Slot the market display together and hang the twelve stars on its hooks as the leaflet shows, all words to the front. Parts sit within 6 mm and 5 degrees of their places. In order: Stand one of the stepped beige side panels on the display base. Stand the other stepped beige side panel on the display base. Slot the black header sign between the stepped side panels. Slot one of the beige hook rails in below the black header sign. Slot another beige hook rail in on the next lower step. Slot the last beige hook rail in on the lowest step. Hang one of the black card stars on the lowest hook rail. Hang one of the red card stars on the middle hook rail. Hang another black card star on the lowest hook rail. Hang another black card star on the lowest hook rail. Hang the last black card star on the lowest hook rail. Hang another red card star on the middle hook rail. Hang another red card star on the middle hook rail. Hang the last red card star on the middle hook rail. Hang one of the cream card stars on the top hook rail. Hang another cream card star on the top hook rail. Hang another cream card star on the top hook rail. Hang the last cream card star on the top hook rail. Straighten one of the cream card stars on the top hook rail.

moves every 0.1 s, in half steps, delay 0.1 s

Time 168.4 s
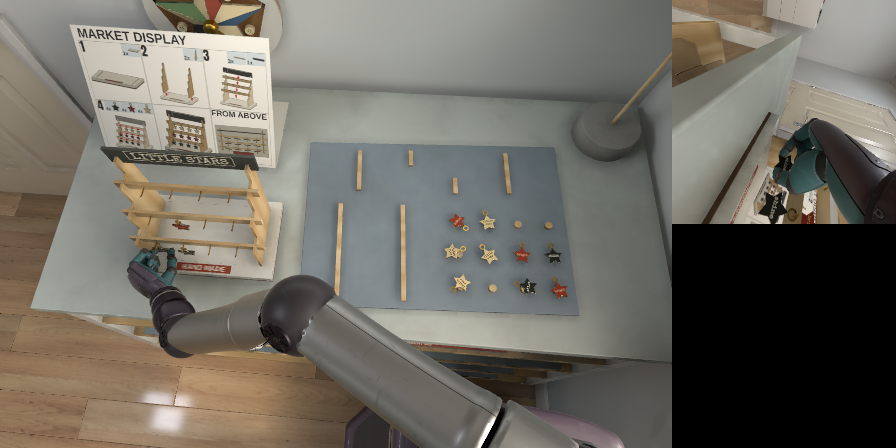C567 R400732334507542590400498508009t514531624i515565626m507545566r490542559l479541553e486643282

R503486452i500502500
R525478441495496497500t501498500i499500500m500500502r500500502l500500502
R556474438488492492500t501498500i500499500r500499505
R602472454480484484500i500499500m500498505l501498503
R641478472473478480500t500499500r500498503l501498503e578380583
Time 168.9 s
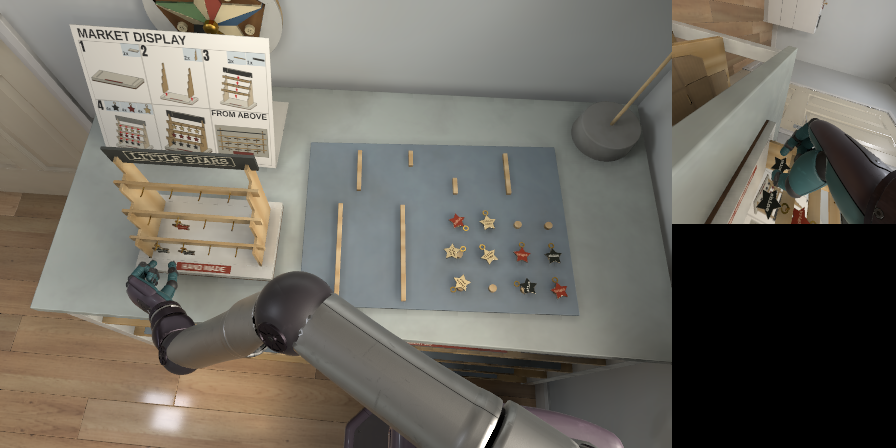C567 R403730325505544590400499506013t515528624i515567625m507544567r490541561l478541555e485636282

R667484486466474475500m500499504r500500502l500498503e603380591
R679488492464474476500l500500502e616392586
R679488494463474474500m499500502r500500501e623394572
R681490493463474474500m499501502l500500501e632408564
R679490494463474474500e640416554
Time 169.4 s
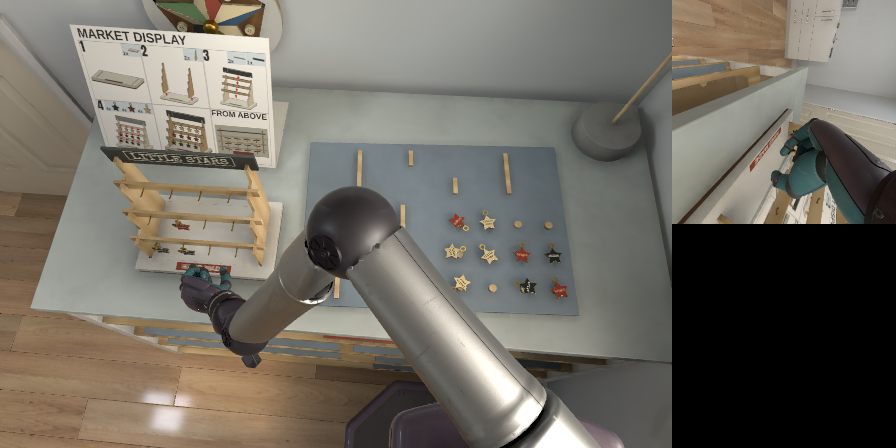C567 R433727322499562579402514487013t515527624i515567625m507542573r491540565l479539559e504613299

R679490494461472474500m500501501e648426546
R679490494461472474500e650434535
R679490494461472474500e654444526
R677490494463472474500e653454516
R678492496463472474500
